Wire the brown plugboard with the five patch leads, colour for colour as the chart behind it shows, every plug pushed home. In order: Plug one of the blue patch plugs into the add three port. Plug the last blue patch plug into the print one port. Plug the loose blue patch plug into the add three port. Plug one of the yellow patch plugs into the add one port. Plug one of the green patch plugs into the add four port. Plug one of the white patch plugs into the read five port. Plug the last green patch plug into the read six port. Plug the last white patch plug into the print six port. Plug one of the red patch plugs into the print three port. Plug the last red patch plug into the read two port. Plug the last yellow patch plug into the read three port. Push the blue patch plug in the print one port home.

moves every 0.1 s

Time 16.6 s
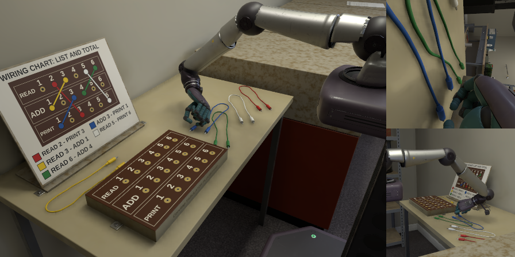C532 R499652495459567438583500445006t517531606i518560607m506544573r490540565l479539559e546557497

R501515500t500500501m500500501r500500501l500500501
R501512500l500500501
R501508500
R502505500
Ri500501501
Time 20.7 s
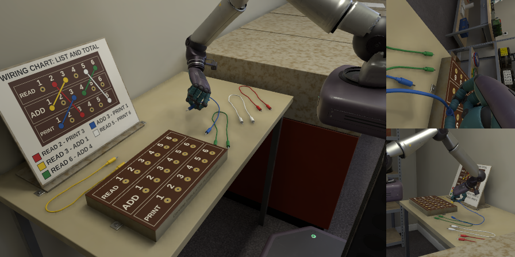C532 R498629491456585471555500416001t517535606i519558608m506545563r490543556l478542551e548523486

R496470485506520488500
R495472483506520488500
R495474480506520488500
R494476476505520488500
R493479474504520487500
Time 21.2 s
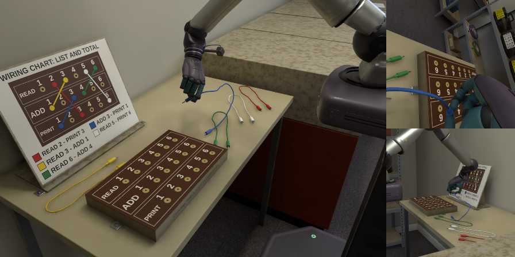C532 R496618483468594491527500404001t517536606i519558608m506545563r490543555l478542551e550509473

R492483472503520487500
R491486471502520487500
R491489470501520487500
R491491470500520487500
R491493470499520487500t501507496i501493496
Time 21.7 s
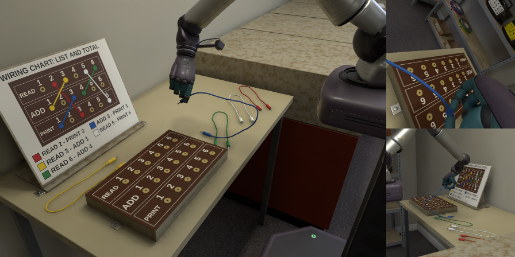C532 R493614472484599500499500400001t517536606i519558608m506545563r490543555l478542551e551504461

R490495470499520487500
R490497470498521487500
R490499470497520487500
R491501471496520488500e496504487
R491502471496520488500e495505489
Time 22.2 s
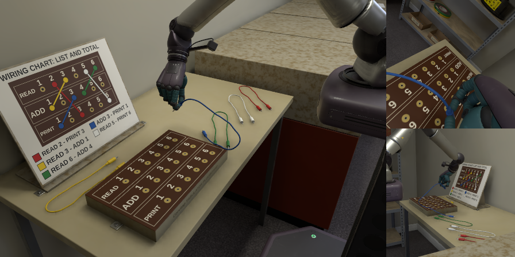C532 R488613457506600498466500406001t518536606i519558608m506545563r490543555l478542551e549505453

R491503471495520488500
R491505471494520488500
R492508472493520489500
R492511473493520489500
R492513475492521490500
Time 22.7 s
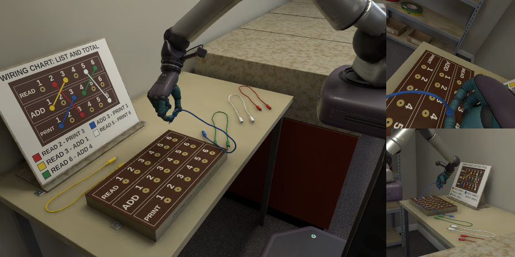C532 R484616444521596484439500421001t518536606i519558608m506545563r490543555l478542551e547508449

R493515476491520490500
R494518478490520491500
R494520479490520491500
R495522481490521492500
R496523482489521493500
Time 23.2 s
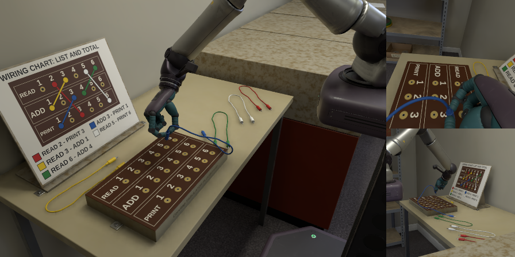C532 R481625434527589463418500443001t518536606i519558608m506545563r490543555l478542551e543514448

R497524484489521494500
R497525486488520494500
R498522489488520495500
R500520492488519495500
R501514495490516497500
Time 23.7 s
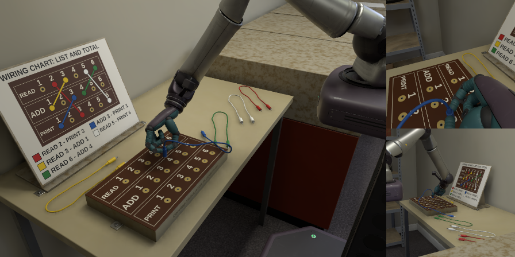C532 R479635428519578440405501470001t518536606i519558608m506545563r490543555l478542551e539521452

R501509497492512498500
hold
R501501500498504500500
hold
hold
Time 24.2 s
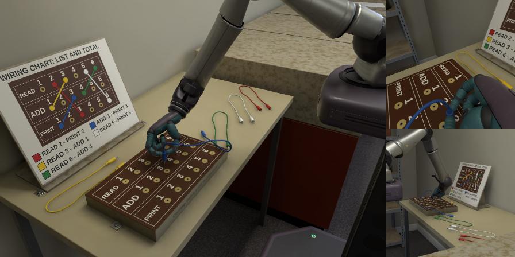C532 R479636427514574435402500479001t518536606i519558608m506545563r490543555l478542551e538523454

hold
hold
R503501498
R504502495499499500500
R505504491498499500500
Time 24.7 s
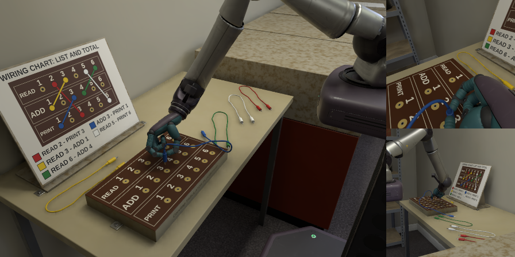C532 R479637426514574435402500478001t518536606i519558608m506545563r490543555l478542551e538523454

R506505489498500500500
R505504491
R505502493
R503502497
R502502499
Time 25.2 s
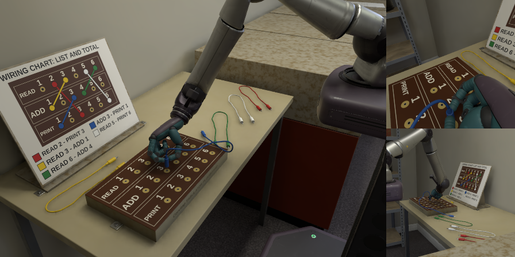C532 R481639423515573433402500478001t518536606i519558608m506545563r490543555l478542551e538524454

R501504500
R501504500
hold
hold
hold
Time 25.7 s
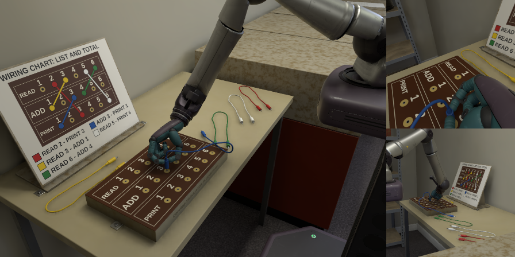C532 R481640423514573433402500478001t518535606i519558608m506545563r490543555l478542551e537526454

R502501501
hold
R502503501t501508497i501491495
R502505501t501510496i501490494
Rt501511495i502489494
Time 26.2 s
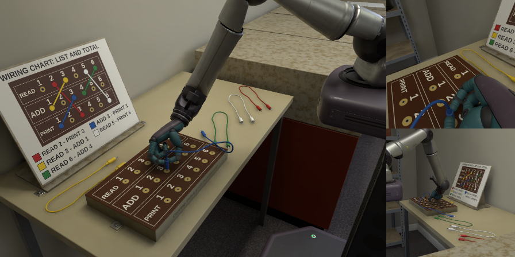C532 R481640423514573433402499478001t518535606i518558607m506545563r490543555l478542551e537526454

Rt502513493i503488493
Rt502515492i503486492
Rt502516491i501485490
hold
R502501500
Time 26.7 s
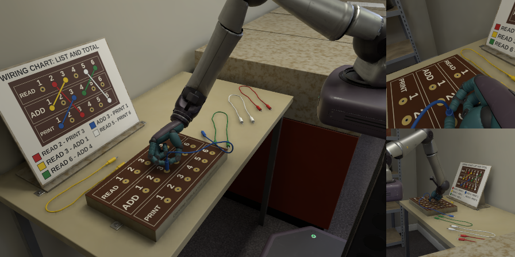C532 R481641423514573433402500478001t518535606i518558608m506545563r490543555l478542551e537527454

hold
hold
hold
R503500501t501513493i502488493
Rt501504498i501496498
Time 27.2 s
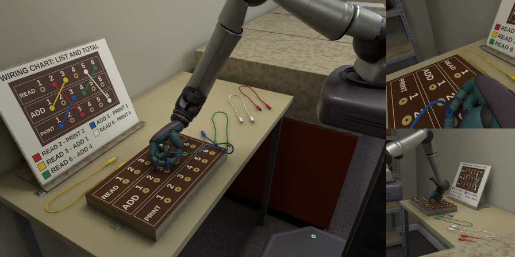C532 R481641423514573433402499478001t518535607i518558608m506545563r490543555l478542551e537527454

Rt500499500i500501500
R502499501t500496500i500503500
R501498499501500500500t500494500i499505500
R500497498502500500500t500496500
Rm500499503r500499502l500499501
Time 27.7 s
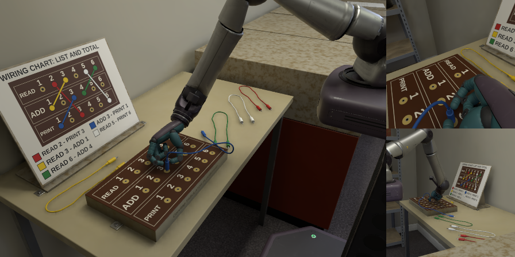C532 R481641422515574434402500478009t518530606i518563608m506545563r490543555l478542551e537526454

R500498499i500501500m500499506r501496504l501498505
Rm500500507r500499505l500499504
Rm500500506r500499503l501498504
Rm500500505r500501505l501499504
Rt500505500i501495500m500500504r500499506l501499504
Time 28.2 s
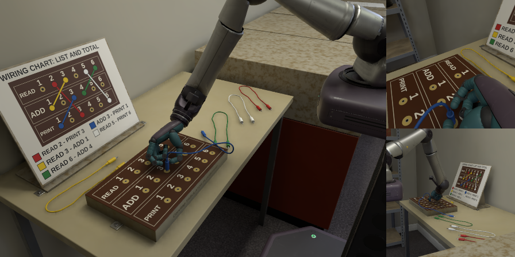C532 R481641422515574435402500478008t518530607i518563608m507544572r490541563l479539557e537526453

R502500500l500500503
R502501500i500495500
Ri500495500
Rt500500499i500498499
Rt500506496i501493496m500500498r500500498l501501498
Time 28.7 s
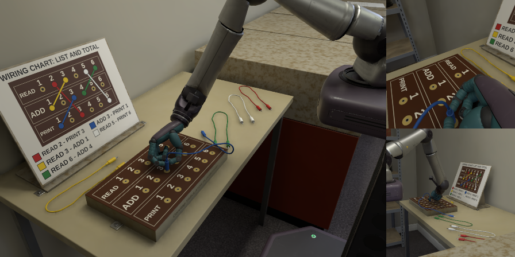C532 R481641422515574435402500478002t518534606i518558608m507544574r490540566l478539559e537526453

Rt501513492i503488492m500500497r500500497
Rt501514492i503487491m500500497r500500497l501500497
Rt502515492i503484491m500500497r500500497l501500498
Rt502514493m500500497r500500497l500500498
Rm500500497r500500497l500500498
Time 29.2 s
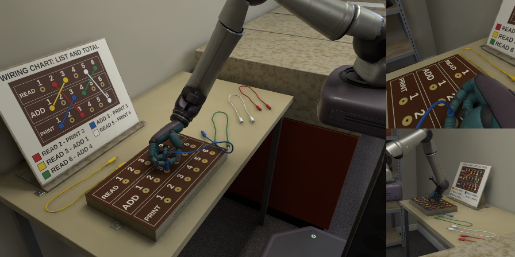C532 R481641422515574435402500478001t517535606i518558608m507544569r490540561l479540555e537526453

Rt502515492m500500497r500500497l500500498
hold
R502501501m500500497r500501497l500501498
R502502501
hold
Ri503484490m500501498r500501499l500501498
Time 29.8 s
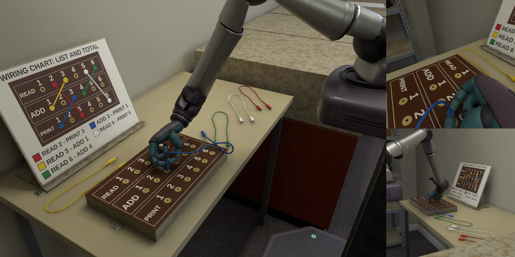C532 R481641422514574435402500478001t517535606i518558608m507544564r490541557l478541552e537526453

hold
hold
Ri502484489r499501499
hold
hold
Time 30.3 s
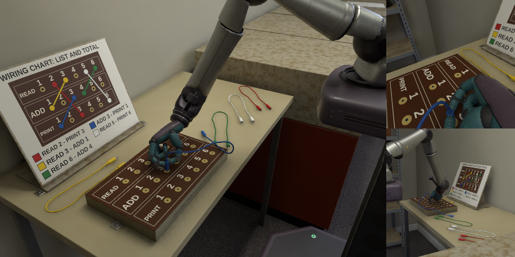C532 R481641422514574435402500478001t518535606i520557608m507545563r490542556l478541551e537526453

R502502501
R502503501
R502504501
R502505501
R503506501
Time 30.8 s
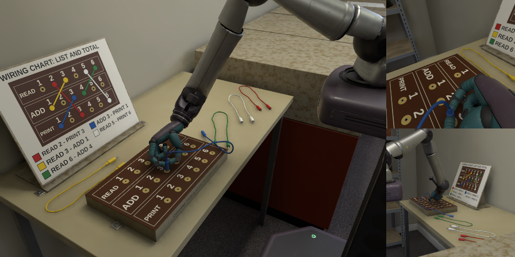C532 R481642423514574434402500478001t518535606i520557608m507545563r490542556l478541551e537527454

R503506501
R503507500
R503507500
R503507500t501514493r500501500
R503508500
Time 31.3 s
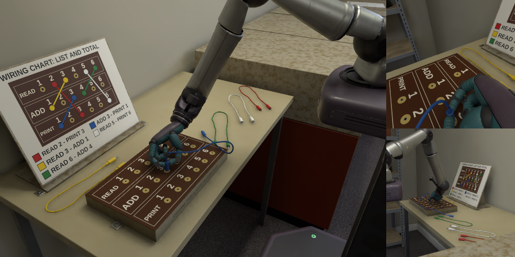C532 R481642423514574434402499478001t519535606i520557608m507545563r490543556l478541551e536527454

R504509500
R504508500
R504507501
R504508501
hold
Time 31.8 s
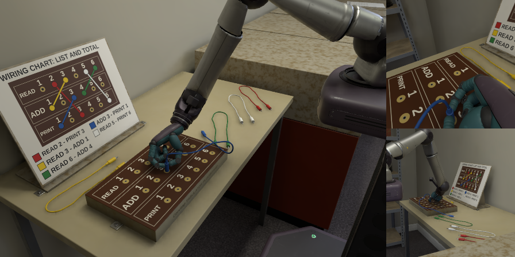C532 R481643423514574434402499478001t519535605i520557608m507545563r490543556l478541551e536528454

R504507501
R503503500t500515492i502485491
R503499500
R502497500
hold
R502498500
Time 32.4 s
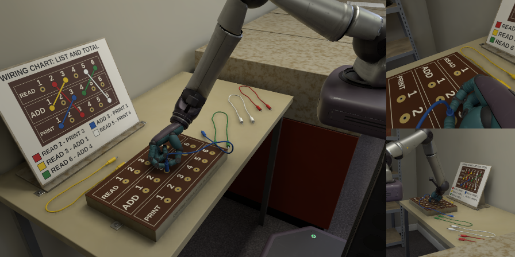C532 R481643423515574435402500478001t518535606i518557608m507545563r490543556l478541551e536528454

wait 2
R502499500t501508496i502491495
R502501500t500499500i500499500
Rt500497501i500502500
R501500500t500495502i499504500
R501494502t500494499i499509499m500499503r500499502l500499501
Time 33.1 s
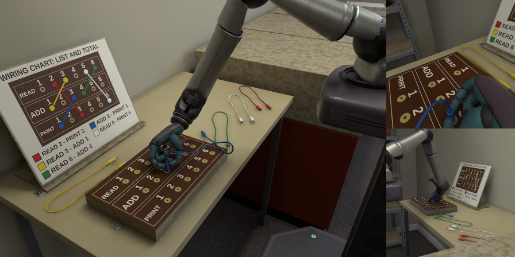C532 R481643422515574435402500478005t518532607i518560609m507545563r490543556l478541551e536528454

R500485504t500496500i499508499m500499507r500498504l501498505
R499475509i500504500m500498507r500499503l500499504
R499468515501500500500m500500506r500499506l500499503
R500461522504501501500t499500500i500499500m500500505l501499504
R503456528508502502500r500499505l501499504
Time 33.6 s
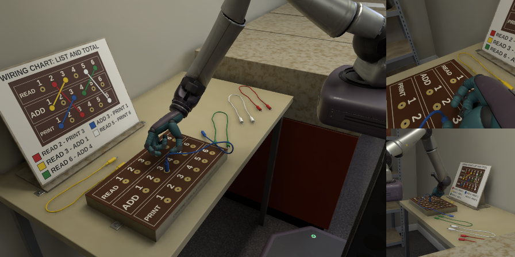C532 R480633427514575436402500479012t518528607i518566608m507543572r490541563l478539556e540520454

R511454530514504503500r500500502l501500503
R519454529518506503500r500500502
R528461530520507503500r500500501
R533470533521507503500l500500501
R537480537521507503500
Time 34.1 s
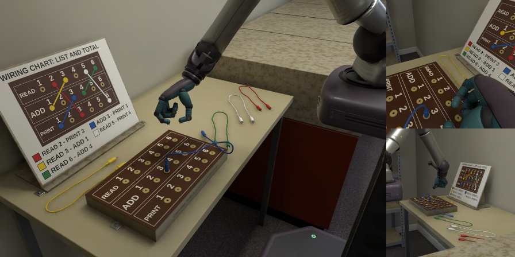C532 R488616441506590456401500488011t517528606i517566608m507543574r490540566l479539559e555497449

R539487539522507502500
R540492540522507501500
R540495540522507501500
R539498540521507500500
R539501540522507500500e516490480
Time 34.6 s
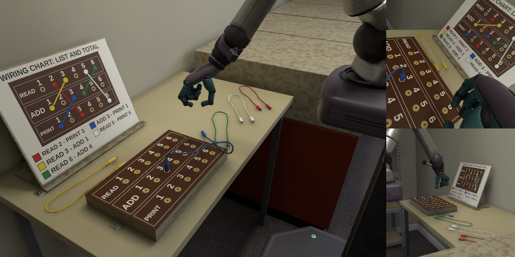C532 R504612459500599487400500499011t517528606i517566608m507543574r490540566l479539560e569486445

R539503540522506499500e509496472
R539506539522506499500
R538509539521507499500
R536512537522507498500
R531513532522507498500
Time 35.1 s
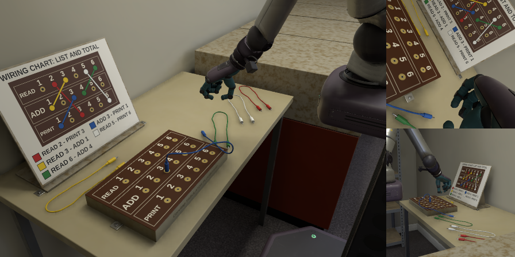C532 R521616478502598518400500509011t517528606i517566608m507543574r490540566l479539560e569488431

R524512525522507498500
R517510517518506498500
R511507511513504499500
R506504506508502499500
hold
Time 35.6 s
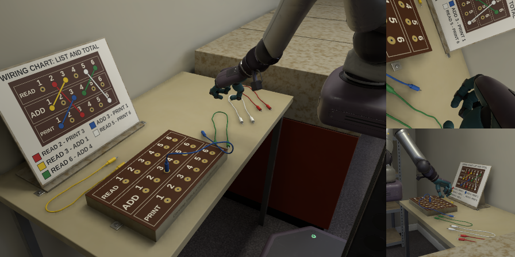C532 R528620486507591541401500517011t517528606i517566608m507543574r490540566l479539560e562502410

hold
hold
R494505500502497500500t500502500i500499500
R485512500505493500500t501503499i501497499r500500499l500500499e487527484
R473523499509488499500t500502500i500497500r500500499l501500500e479548475
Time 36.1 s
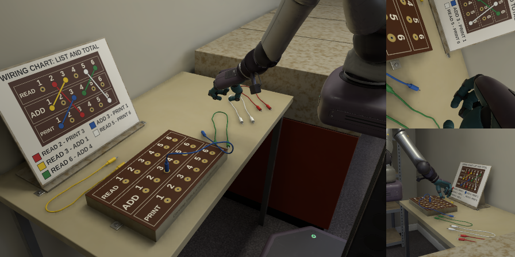C532 R527621486507590543401500515010t517529606i517565608m507543574r490540566l479539560e560506407

R465533499511485499500t500502499i500497499l500500499e475565470
R463543499512483500500t500500501i500499500r500500501l500500501e474579470
R467549499513483501500t500501499i500498499r500500499l500500499e479588472
R476549499513482502500t500499500i500500501r500500501l500500501e488589472
R486543498513483502500
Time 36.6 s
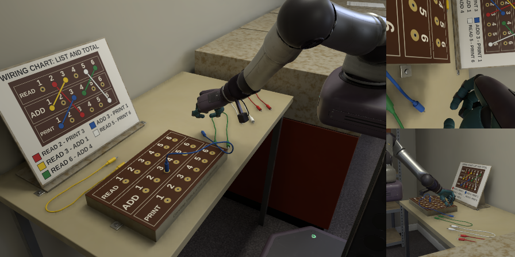C532 R511639486494580560401501490006t517531606i518562607m507543574r490540565l479539559e551539395

R495531499510485502500t500500501
R499520500508489502500
R501510501l501500500
hold
hold
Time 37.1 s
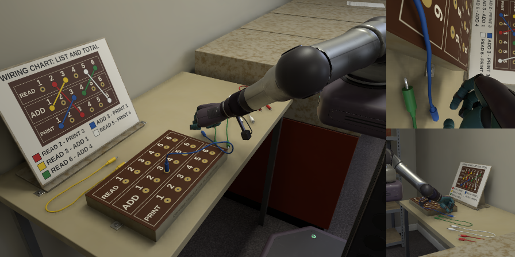C532 R509648487483573567403501475007t517531607i518563608m507543574r490540567l479539560e552558390

hold
R502504500499499500500
R503509500498499500500
R503514501497499500500
R502516501497499500500
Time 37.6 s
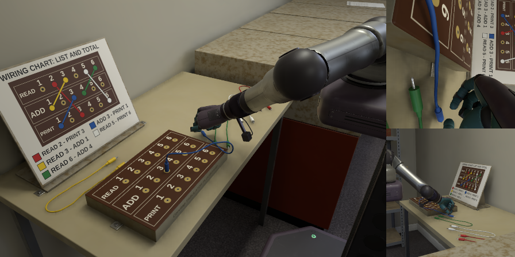C532 R509651486483574565403500474007t517531607i518563608m507543574r490540567l479539560e551560391

R502514501
R502510501
hold
hold
hold
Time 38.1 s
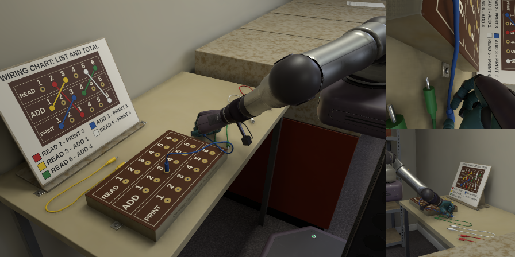C532 R509655487483575564404500474007t517531607i518563608m507543574r490540567l479539560e550563393

hold
R501500500t500505500i500494500
R501501500
Ri501494500
Rt501500499i501497498r500500499l500500499
Rt501506495i502492494m500500498r500500497l500500498
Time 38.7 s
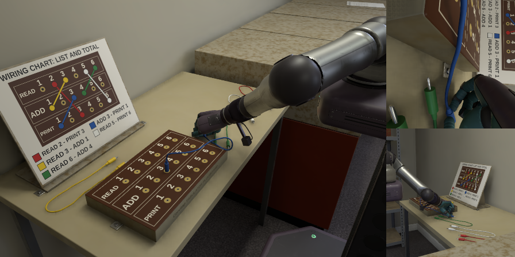C532 R509655486483575564404500474001t518534607i519558608m507543574r490540566l479539560e550563393

Rt501510494i502489493m500500497l500500497
Ri502490494m500500497r500500497l501500497
Rt501512494i502489494m500500497r500500497
Rm500500497r500500497l501501497
R501498500i502488494m500500497r500500497
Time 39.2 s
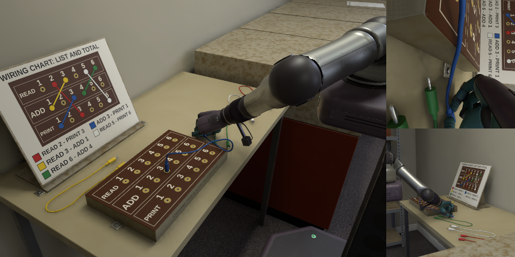C532 R509655486483575564404500474001t518535606i518557608m507543569r490540561l479540555e550563393

R501491500m500500497r500500497l500500498e502495497
R502482500m500500497r500501497l500500498
R502470498
R502460496499501500500m500500497r500501498l500501498
R503449492496502499500
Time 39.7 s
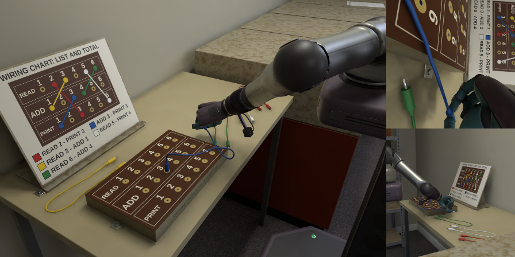C532 R509645485483575563403500474001t518534606i519557608m507544564r490541557l479540552e551555392

R505441488493504498500e512419506
R507437482488506497500m500501499r499501499l500501499e521402514
R508439476485507496500t501513493i502488492
R511448465483508496500t502514492i503486491m500501499r500501499
R514458456482508497500t502515492i500485490r500501499
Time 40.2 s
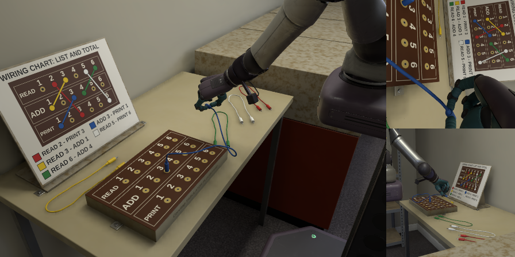C532 R513620474492587549401500483000t516536605i521557609m507545563r490542556l478541551e561515398

R516470447481508497500
R517479442481508497500t504515492i502484489
R518486440482508497500r500501500
R519491439482508498500t504513493i502486490
R519495439482509499500t504515492i503485490
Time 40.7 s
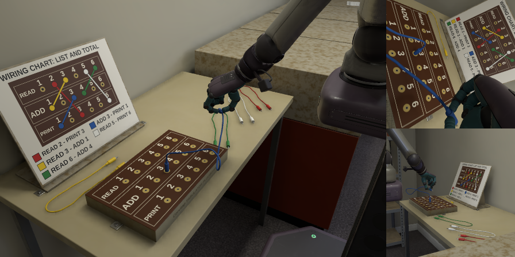C532 R520613447499597524400500495001t517535606i518557609m507545562r490543556l478541551e582489407

R518497439481509499500t503514492i503486491
R516499438481508500500t502512493i502488492
R512499438481508500500t502514492i502487491
R506500438481508501500t502509496i499491494l500501500e515498493
R498499439481508501500t503507497
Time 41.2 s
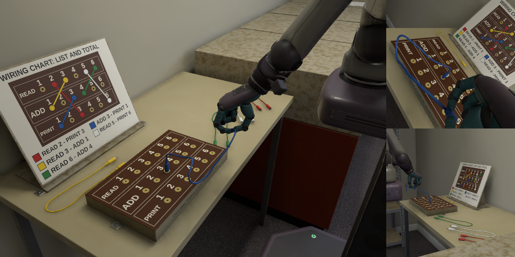C532 R525613419500600496400500508000t517536606i521557608m507545562r490543556l478542551e593484408

R484500444481508502500t503509496i498490493
R469500452481508502500t503509496i500491494
R453502467482508503500t502510495
R443505480482508503500t501512494i502489494
R440514490482508504500t501514492i502488492e443524513
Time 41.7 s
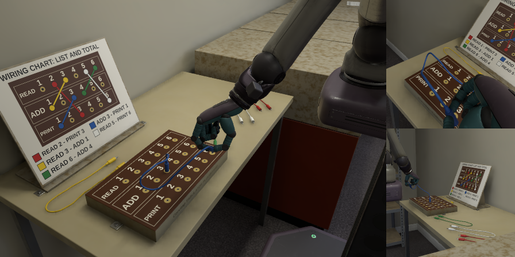C532 R510613401495596472402500519001t519535606i518556608m507545562r490543556l478542551e583488409

R443524495481508504500t501515491i503487491e440533509
R450536497481508505500t502516491i503486490e440544502
R457543497482508506500i502485490e442551500
R468544499482509506500e449552499
R478539500483508506500
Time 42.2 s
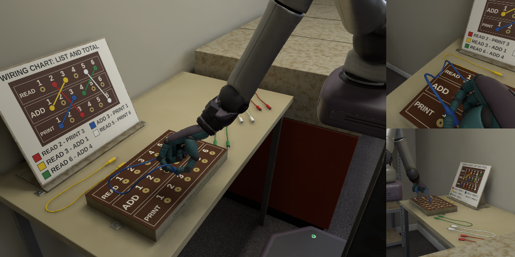C532 R487629398482582446405501533000t520535606i519556608m507545562r490543556l478542551e558505411

R488529502486507506500
R494520502490505505500
R498510501t501513493i503488492
R500504501t500509495i502492495
Rt499506497i501494497
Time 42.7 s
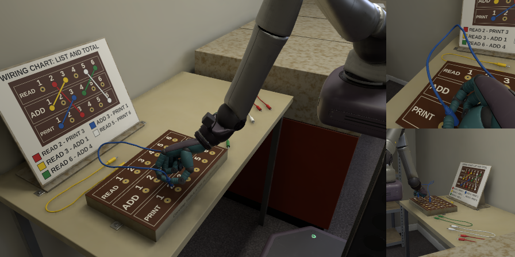C532 R484636398475575438407500538000t520535606i519556608m507545562r490543556l478542551e550516412

hold
hold
hold
hold
hold
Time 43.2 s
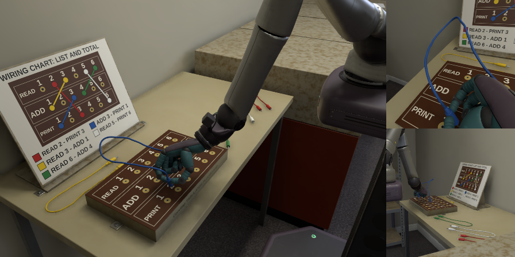C532 R484636398475575439407500538001t518535606i518556608m507545562r490543556l478542551e550517412

hold
hold
hold
hold
hold
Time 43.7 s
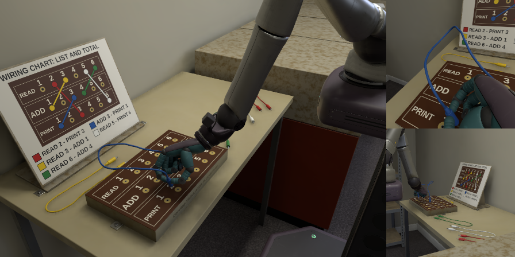C532 R484636398475575439407500538001t518535606i518557608m507545562r490543556l478542551e550517412

hold
R500501498497500503500t500505498
R500503495495500505500t500504498i501495497
R499505491493500506500t500503499i501496498l500499500
R498505489493500506500t500502499i500497498m500500501r500499501l501499501
R498504488495500505500i500498498m500500503r500499502l501499502
